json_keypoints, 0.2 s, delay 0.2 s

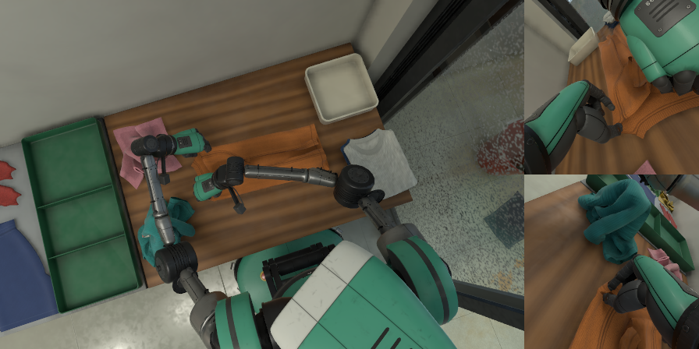R 435 215 17, -1 -1 -100, 1 100 -1, 0, tips 15 35 124, 17 49 125, 6 45 63, -10 43 56, -22 42 51. L 579 203 36, 1 -11 -99, 0 99 -11, 15, tips 15 -25 125, 15 -68 126, 6 -43 74, -10 -40 66, -22 -39 59. Base. Camera 268 96 1164, 16 -5 -99, -31 -95 0
{"right": {"points": [435.9, 216.0, 137.0, 434.6, 204.8, 17.1, 434.7, 224.8, 16.9], "thumb": [14.5, 34.7, 124.5], "index": [17.0, 49.1, 124.9], "middle": [6.4, 44.9, 63.0], "ring": [-10.5, 43.2, 55.6], "little": [-22.0, 41.7, 50.6]}, "left": {"points": [577.9, 215.6, 155.3, 578.7, 220.4, 34.1, 578.6, 185.4, 37.9], "thumb": [15.2, -25.5, 124.5], "index": [15.4, -67.9, 125.8], "middle": [6.2, -43.4, 74.3], "ring": [-9.6, -39.8, 65.5], "little": [-21.5, -39.2, 59.4]}, "base": [0.0, 0.0, 0.000]}

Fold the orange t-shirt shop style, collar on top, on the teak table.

{"right": {"points": [436.4, 215.8, 133.5, 435.0, 204.7, 13.6, 435.1, 224.7, 13.4], "thumb": [16.8, 50.9, 119.4], "index": [20.2, 32.7, 117.4], "middle": [6.4, 45.0, 63.0], "ring": [-10.7, 43.5, 55.3], "little": [-21.4, 41.3, 51.4]}, "left": {"points": [577.6, 213.9, 135.9, 578.3, 218.6, 14.7, 578.2, 183.7, 18.4], "thumb": [15.2, -25.2, 124.5], "index": [15.7, -68.7, 125.7], "middle": [6.1, -43.4, 73.7], "ring": [-9.6, -39.8, 65.7], "little": [-21.4, -39.2, 59.5]}, "base": [0.1, -0.1, 0.000]}
